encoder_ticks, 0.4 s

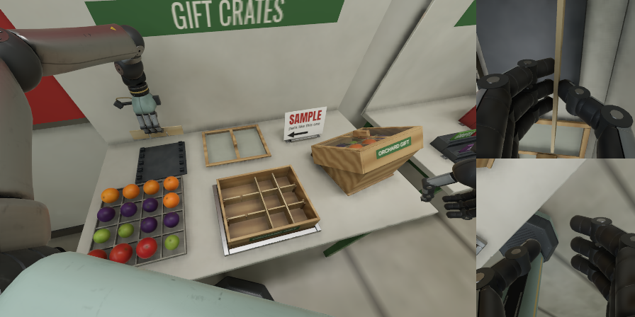R joints 153 66 -147 115 -84 21 -126, 426 -425 203, -1 0 -100, -26 -97 0, 30, tips 0 -24 144, 23 23 146, 0 23 146, -23 23 146. L joints 113 40 -134 61 -77 32 -53, 605 447 133, -8 -3 -100, 93 35 -9, 0, tips 0 9 144, 23 -8 146, 0 -7 146, -23 -6 147. Torso joints 735. Base. Camera 131 15 607, 63 13 -77, 20 -98 0
3784,2800,381,3361,1087,2287,610,30,0,-24,144,23,23,146,0,23,146,-23,23,146,3336,2497,520,2741,1168,2418,1445,0,0,9,144,23,-8,146,0,-7,146,-23,-6,147,735,0,0,2048

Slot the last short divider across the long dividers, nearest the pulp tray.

3783,2799,381,3360,1088,2287,610,30,0,-25,144,23,23,146,0,23,146,-23,23,146,3384,2531,574,2976,1160,2340,1460,1,0,-6,137,23,0,143,0,1,143,-23,3,143,736,0,0,2048
